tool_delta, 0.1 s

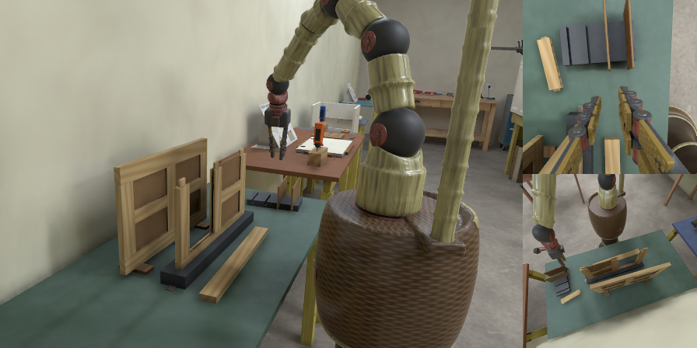R 80 356 1545, 6 98 20, 96 0 -28, 25. Base. Camera 627, 1 28 96, 100 -4 0

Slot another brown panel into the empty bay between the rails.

R537517541500501499500 B500500500
